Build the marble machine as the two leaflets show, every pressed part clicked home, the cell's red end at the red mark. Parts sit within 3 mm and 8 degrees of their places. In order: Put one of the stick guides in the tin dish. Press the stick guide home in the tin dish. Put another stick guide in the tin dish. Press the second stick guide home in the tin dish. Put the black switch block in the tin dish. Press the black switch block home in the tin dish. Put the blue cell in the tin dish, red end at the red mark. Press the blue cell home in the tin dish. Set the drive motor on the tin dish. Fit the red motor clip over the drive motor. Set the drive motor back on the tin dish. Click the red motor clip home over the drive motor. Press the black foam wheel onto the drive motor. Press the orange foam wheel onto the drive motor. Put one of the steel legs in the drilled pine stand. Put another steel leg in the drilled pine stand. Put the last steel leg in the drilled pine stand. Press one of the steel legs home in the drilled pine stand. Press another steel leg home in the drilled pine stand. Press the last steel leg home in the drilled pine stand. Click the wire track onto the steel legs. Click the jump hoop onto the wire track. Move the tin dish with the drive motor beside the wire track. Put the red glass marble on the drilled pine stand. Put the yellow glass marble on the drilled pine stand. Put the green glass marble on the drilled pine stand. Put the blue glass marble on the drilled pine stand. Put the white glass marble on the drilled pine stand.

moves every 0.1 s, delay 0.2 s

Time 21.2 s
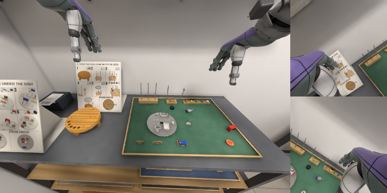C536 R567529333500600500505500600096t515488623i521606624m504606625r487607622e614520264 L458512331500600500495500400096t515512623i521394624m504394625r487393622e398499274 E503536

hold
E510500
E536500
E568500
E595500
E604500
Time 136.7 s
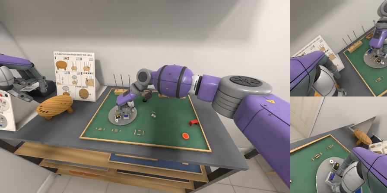C539 R476592338498600499401498490014t515528624i515568625m506545563r490542557e561536302 L418540312500600500485500401016t515475624i515431626m507456574r490460566e375524232 E500539

Rm500498504r500499505
R500497500m500499503r500499504
R500494500m500500502
R500491500t500501500
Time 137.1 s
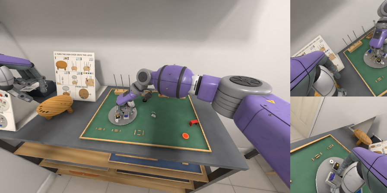C539 R476592338498600499401498490017t515524624i515569625m506542571r490540564e561536302 L418540312500600500485500401016t515475624i515431626m507456574r490460566e375524232 E500539

R500490500m500501501
R500493500m500501501
Rm500501501
Rm500501501
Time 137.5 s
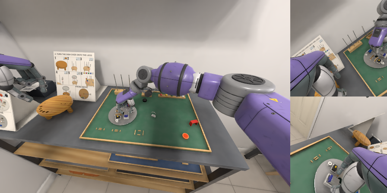C539 R476588338498600499401498490016t515525624i515569625m506543573r490540566e561534302 L418540312500600500485500401016t515475624i515431626m507456574r490460566e375524232 E500539

hold
R501497500500502500500t500497500i500503500
R508484499500509500500t500493500i500507500e515484498
R516472497500516500500e526473496
R523478496500522500500e535473491
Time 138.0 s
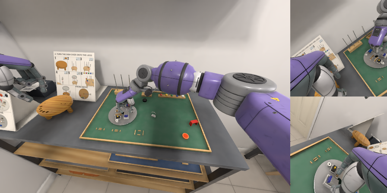C539 R477585337498600499400498496021t515522624i515572625m507544574r490540566e564531301 L418540312500600500485500401016t515475624i515431626m507456574r490460566e375524232 E500539

R527491495500526500500e536476488
R531497495499530500500e534472485
R534499494499535500500e531470483
R535500493499536500500
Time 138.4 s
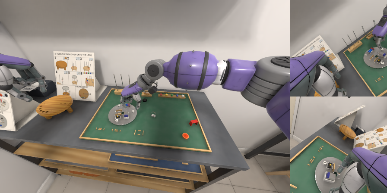C539 R489579336498600500406498534027t515518624i515576625m506544574r490540566e579519297 L418540311500600500485500401016t515475624i515431626m507456574r490460566e375524232 E500539

R535501493499535500500
R535500494499536500500
R535499494499537500500
R535499494499537499500e513499491
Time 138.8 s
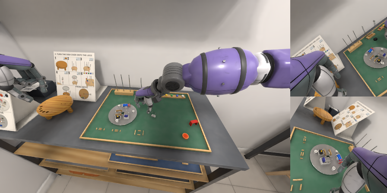C539 R504580333498600500437498577027t515518624i515576625m506544574r490540566e590512289 L418540312500600500485500401016t515475624i515431626m507456574r490460566e375524232 E500539

R535500495499536499500e508496493
R536500495499537499500
R536501494499537499500
R536501494499537499500
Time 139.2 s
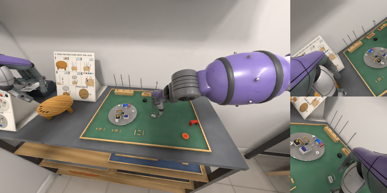C539 R518579330498600501479499598027t515518624i515576625m506544574r490540566e596512286 L418540312500600500485500401016t515475624i515431626m507456574r490460566e375524232 E500539

R537501494499537499500e502498498
R536500494499536498500e501496499
R536500493499537498500e500498500
R536500494499537499500e500502500
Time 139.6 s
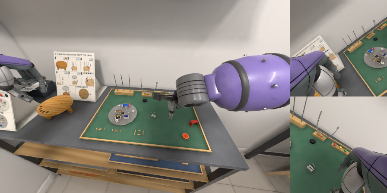C539 R533579328498600501533500595027t515518624i515576625m506544574r490540566e597512284 L418540311500600500485500401016t515475624i515431626m507456574r490460566e375524232 E500539

R535501494498536499500e503503499
R536505494498537499500e503504499
R537510493498538499500e503507499
R533521494498534499500
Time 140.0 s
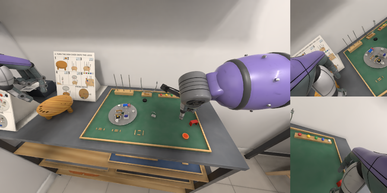C539 R551580325499600501581500558027t515518624i515576625m506544574r490540566e599513283 L418540312500600500485500401016t515475624i515431626m507456574r490460566e375524232 E500539

R527527495499528499500
R516520497499516499500
hold
hold
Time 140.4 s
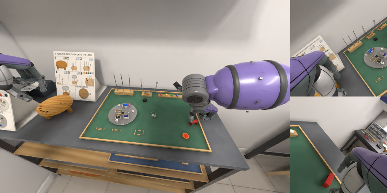C539 R562588322500600500597500522027t515518624i515576625m506544574r490540566e600518283 L418540311500600500485500401016t515475624i515431626m507456574r490460566e375524232 E500539

R499500500
hold
hold
R500502501
